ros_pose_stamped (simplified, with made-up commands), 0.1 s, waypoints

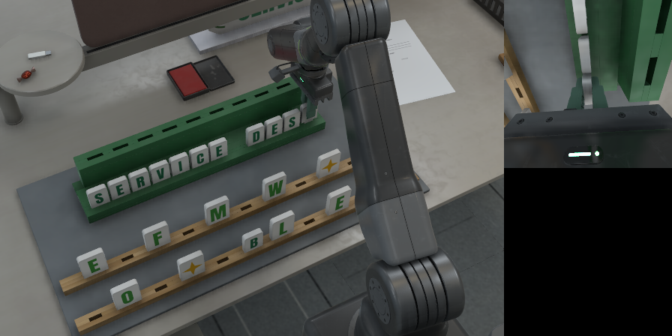R 633 -151 74, 0 0 -100, 100 2 0, 11. Base. Camera -278 451 1223, 56 -28 -78, -45 -89 0
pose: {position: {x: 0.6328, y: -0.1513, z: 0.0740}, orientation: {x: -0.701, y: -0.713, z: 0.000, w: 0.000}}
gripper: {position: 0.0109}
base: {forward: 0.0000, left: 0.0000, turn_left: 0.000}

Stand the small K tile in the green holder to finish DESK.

pose: {position: {x: 0.6328, y: -0.1511, z: 0.0667}, orientation: {x: -0.702, y: -0.712, z: -0.001, w: 0.002}}
gripper: {position: 0.0000}
base: {forward: 0.0001, left: -0.0002, turn_left: 0.000}
